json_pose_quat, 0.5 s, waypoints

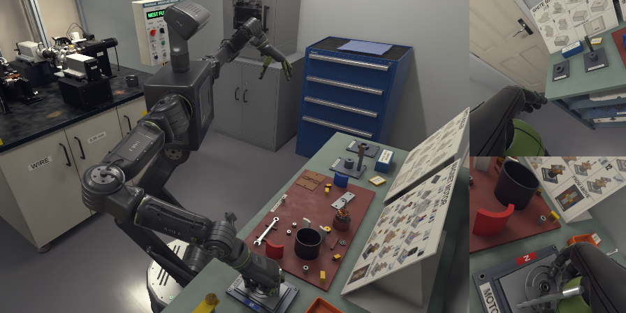R 357 -530 20, 0 0 -100, 99 11 0, 11, tips 18 28 106, 19 63 107, 7 45 63, -10 43 56, -22 42 51. L 332 302 306, 0 0 -100, -100 0 0, 96, tips 15 12 123, 21 -106 124, 4 -106 125, -13 -107 122, -28 -104 102. Base. Camera 376 -1083 775, -13 84 -53, 99 15 -1
{"right": {"position": [0.357, -0.530, 0.020], "rotation": [0.002, -0.665, -0.747, 0.000], "gripper": 0.011, "thumb": [0.018, 0.028, 0.106], "index": [0.019, 0.063, 0.107], "middle": [0.007, 0.045, 0.063], "ring": [-0.010, 0.043, 0.056], "little": [-0.022, 0.042, 0.051]}, "left": {"position": [0.332, 0.302, 0.306], "rotation": [0.001, 0.708, -0.707, -0.001], "gripper": 0.096, "thumb": [0.015, 0.012, 0.123], "index": [0.021, -0.106, 0.124], "middle": [0.004, -0.106, 0.125], "ring": [-0.013, -0.107, 0.122], "little": [-0.028, -0.104, 0.102]}, "base": [0.000, 0.000, 0.000]}

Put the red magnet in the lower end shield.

{"right": {"position": [0.357, -0.530, 0.070], "rotation": [0.004, -0.662, -0.750, 0.001], "gripper": 0.012, "thumb": [0.018, 0.029, 0.106], "index": [0.018, 0.065, 0.108], "middle": [0.007, 0.045, 0.069], "ring": [-0.010, 0.042, 0.060], "little": [-0.022, 0.040, 0.055]}, "left": {"position": [0.333, 0.302, 0.306], "rotation": [0.001, 0.708, -0.707, -0.002]}}
